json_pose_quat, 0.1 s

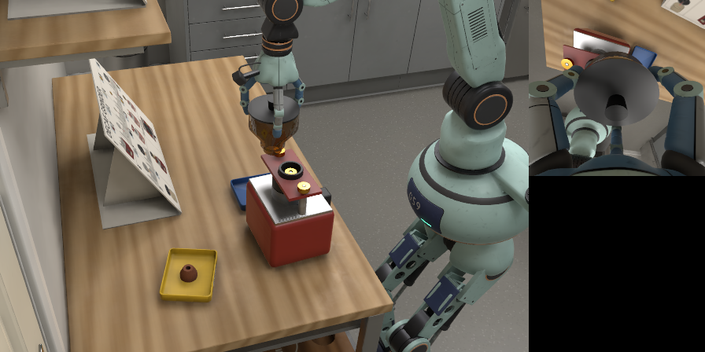R 451 -62 324, 1 -2 -100, -27 -96 2, 99, tips 0 -59 147, 48 27 147, -50 28 147. Base. Camera 895 928 1002, -31 -73 -61, -92 38 2
{"arm": {"position": [0.451, -0.062, 0.324], "rotation": [0.009, 0.991, -0.135, 0.005], "gripper": 0.099, "thumb": [0.000, -0.059, 0.147], "index": [0.048, 0.027, 0.147], "middle": [-0.050, 0.028, 0.147]}, "base": [0.000, 0.000, 0.000]}

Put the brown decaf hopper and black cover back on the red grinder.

{"arm": {"position": [0.429, -0.021, 0.327], "rotation": [0.004, 0.998, -0.070, 0.002], "gripper": 0.084, "thumb": [0.000, -0.047, 0.147], "index": [0.028, 0.017, 0.145], "middle": [-0.029, 0.017, 0.145]}}
